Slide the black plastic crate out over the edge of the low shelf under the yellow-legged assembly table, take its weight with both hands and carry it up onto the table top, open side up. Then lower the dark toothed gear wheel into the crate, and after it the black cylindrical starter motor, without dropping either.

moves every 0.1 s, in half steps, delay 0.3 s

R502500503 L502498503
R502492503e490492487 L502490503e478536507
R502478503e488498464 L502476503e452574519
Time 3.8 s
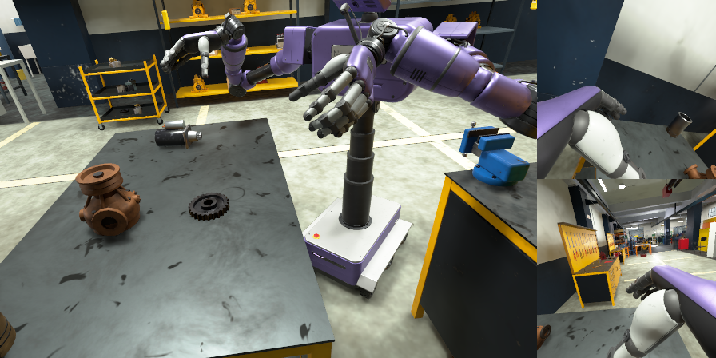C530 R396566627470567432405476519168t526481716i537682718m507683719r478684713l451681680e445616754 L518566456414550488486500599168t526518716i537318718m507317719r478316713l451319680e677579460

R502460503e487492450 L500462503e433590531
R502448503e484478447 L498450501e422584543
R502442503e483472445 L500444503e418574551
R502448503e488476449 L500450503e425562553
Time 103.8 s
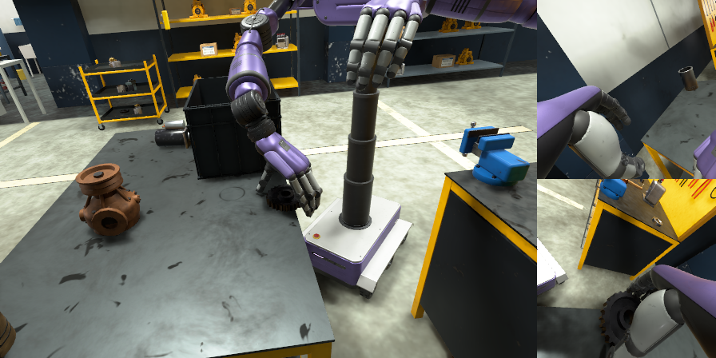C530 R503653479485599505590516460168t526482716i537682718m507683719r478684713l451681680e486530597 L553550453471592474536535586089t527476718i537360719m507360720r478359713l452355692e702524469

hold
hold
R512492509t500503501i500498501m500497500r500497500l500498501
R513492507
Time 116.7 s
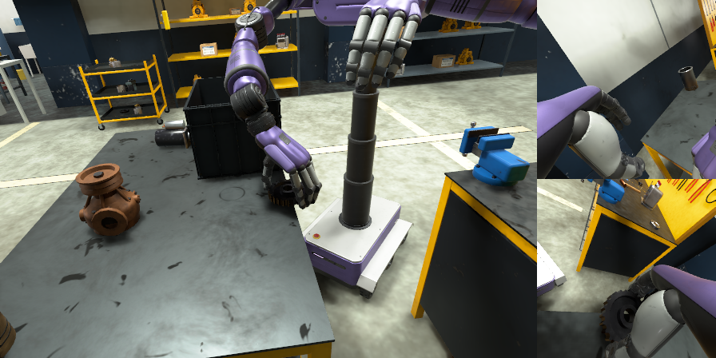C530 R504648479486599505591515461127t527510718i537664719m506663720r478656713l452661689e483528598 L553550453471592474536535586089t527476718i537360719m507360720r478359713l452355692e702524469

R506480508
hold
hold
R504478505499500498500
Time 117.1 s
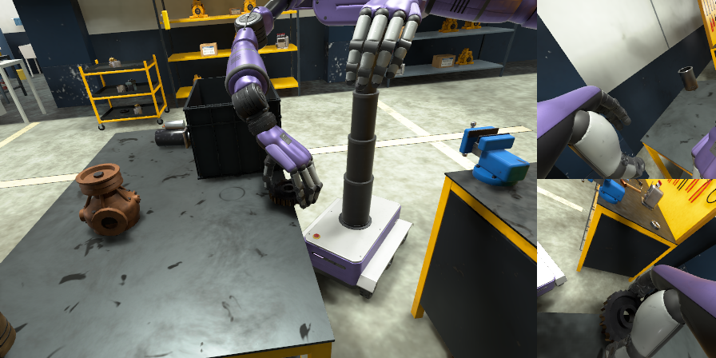C530 R505648480485599505591516461127t527510718i537664719m506663720r478656713l452661689e482528598 L553550453471592474536535586089t527476718i537360719m507360720r478359713l452355692e702524469

R501468504t501534498i500481501m501489499r500501500
R498454507t501536498i500480501m501488499e532490476
R495440506e520484477
R492432506497502500500r500499500e513478480
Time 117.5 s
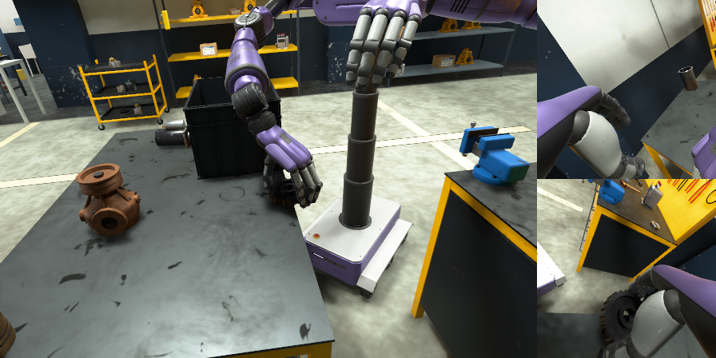C530 R505647480486599505591515461127t527510718i537664719m506663720r478656713l452661689e481527599 L553550453471592474536535586089t527476718i537360719m507360720r478359713l452355692e702524469

R488426507e507476482
R482418506499502498500e507472482
R480410507500504497500e504472482
R479404509e504468482
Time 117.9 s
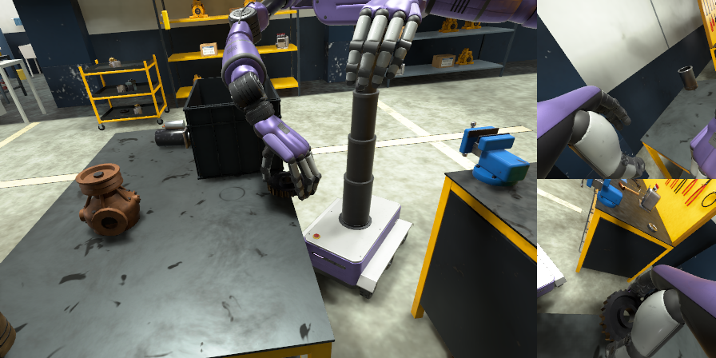C530 R503636480485599504590515460127t527511718i537664719m507664720r478656713l452661689e474521601 L553550453471592474536535586089t527476718i537360719m507360720r478359713l452355692e702523469

R476398508502502499500e505466484
R473394508502504499500e507466482
R472394509e508466481
R472394509502504499500e508464481
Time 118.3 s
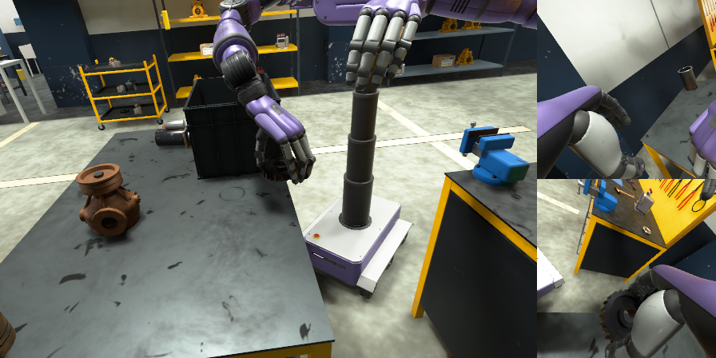C530 R498620481486599504590515458126t527511718i537664719m507664720r478656713l452661689e466511605 L552550453471592475536535586089t527476718i537360719m507360720r478359713l452355692e702524469

R471396512e509466483
R473394514500504497500e508466484
R474394515503504498500e512466483
R475394517503504498500e512464483
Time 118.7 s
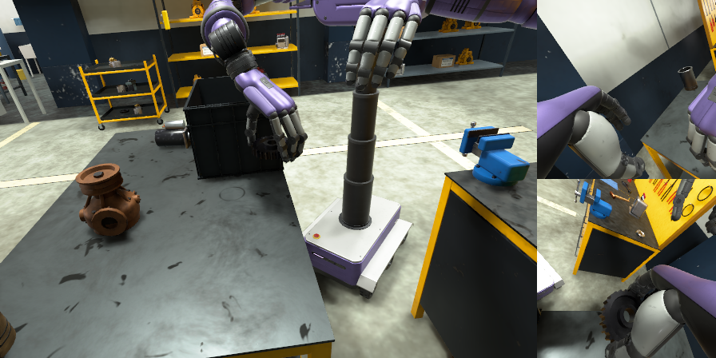C530 R491598483486599504588515456126t527511718i537664719m507664720r478656713l452661689e459500609 L552550453471592475536535586089t527476718i537360719m507360720r478359713l452355692e702524469

R475398519502504499500e509466485
R473396518502504499500e509464488 Le484504499
R472396526502504499500e505464491
R476406538503504498500e502472496
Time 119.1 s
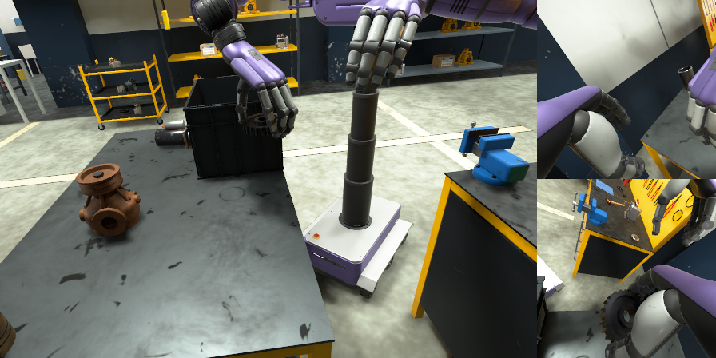C530 R486582486487599505588514454126t527511718i537664719m507664720r478656713l452661689e453490613 L553550453471592475536535586089t527476718i537360719m507360720r478359713l452355692e702523469

R475410549502506499500e489470511
R475416562502506499500e479476526
R476434577502504499500e472486539
R479448584502504496500e472490542
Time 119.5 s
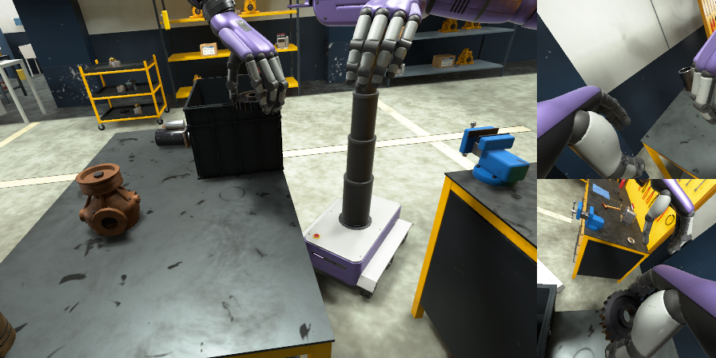C530 R479562495488599506586514450126t527511718i537664719m507664720r478656713l452661689e446480621 L553550453471592475536535586089t527476718i537360719m507360720r478359713l452355692e702524469

R481464590503506498500e469498552
R482472592503506498500e471502550
R485478592505504496500e475502549
R486482594505504496500e478508547
